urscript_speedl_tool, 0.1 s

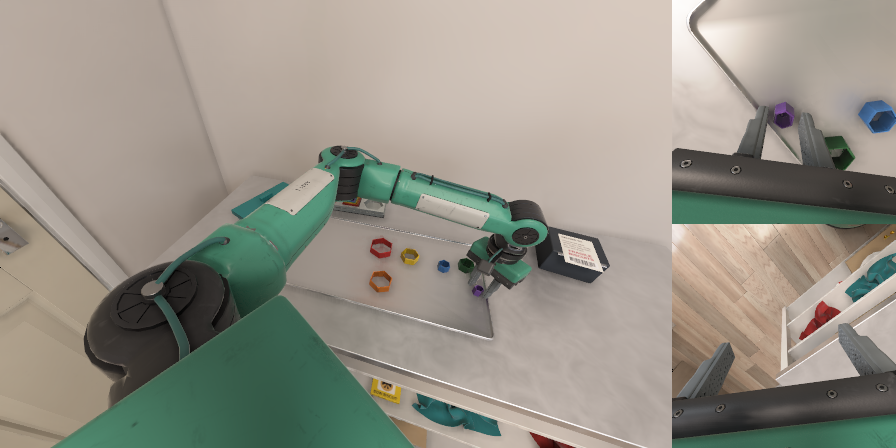R 576 288 -162, 0 100 0, -67 0 74, 110. L 357 523 362, -1 100 0, -48 0 88, 32. Base. Head 48 41. Camera 553, 0 65 76, 100 0 0

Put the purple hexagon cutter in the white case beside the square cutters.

speedl(in_tool([0.000, 0.000, 0.000, 0.00, 0.00, 0.00]), a=5) # right
rq_move(0) # right
speedl(in_tool([0.004, 0.001, -0.001, 0.00, 0.00, 0.00]), a=5) # left
rq_move(218) # left
set_base([0.000, 0.000, 0.00])
set_head([0.00, 0.00])
